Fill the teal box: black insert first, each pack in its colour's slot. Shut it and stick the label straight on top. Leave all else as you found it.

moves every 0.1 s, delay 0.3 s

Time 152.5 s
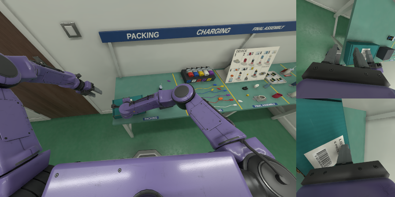C557 R460667357485565575487424563000e538586310 L408646357534592521591463518050e410534291

hold
R501491499
R504481497
R513471493
R524466486
R536464480
R545463474500500500540e543463511
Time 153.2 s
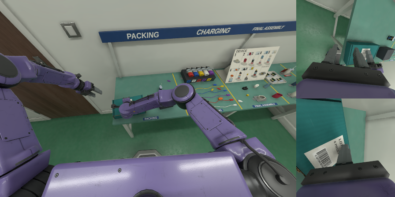C557 R460665357484564575487423563000e539584310 L408646357534592521591463518050e410534291

R551463471500500500540
R553463470500500500540
R552464470500500500537
R548467472
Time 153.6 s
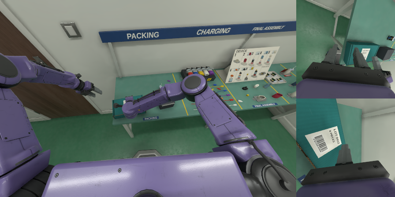C557 R470653351484564575487423563018e552571314 L408646357534592521591463518050e410534291

R540473476
R531480482
R519487489
hold
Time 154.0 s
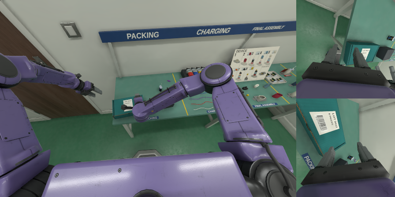C557 R485642342483564575487423563070e565560314 L408646357534592521591463518050e409534291

hold
hold
hold
hold
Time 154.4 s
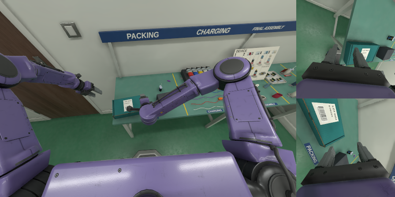C557 R491638338483564575487423563070e569557313 L408646357534592521591463518050e409534291

hold
hold
hold
hold
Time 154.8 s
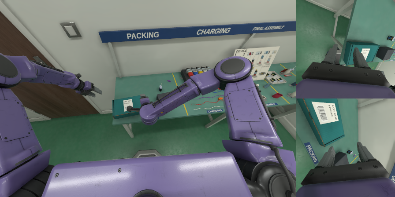C557 R492638338484564575487423563070e569557313 L408646357534592521591463518050e410534291

hold
hold
hold
hold
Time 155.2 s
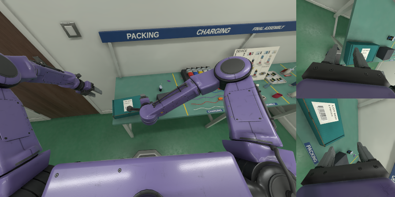C557 R492638338484564575487423563070e569557313 L408646357534592521591463518050e410534291

done
